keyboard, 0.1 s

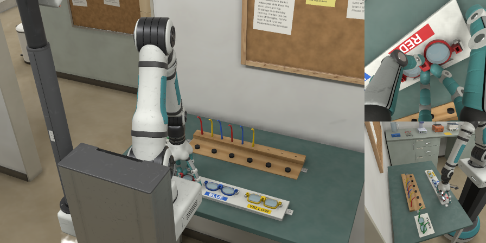R -63 1110 1337, 2 100 -1, 44 0 90, 16, tips 0 -15 146, 90 -29 145, 10 13 147, -10 14 147, -89 -29 145. Base. Camera 1146, -3 55 84, 100 5 0

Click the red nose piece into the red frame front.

> x14 thumb 0 -5 2 middle 3 5 2 ring -3 4 3
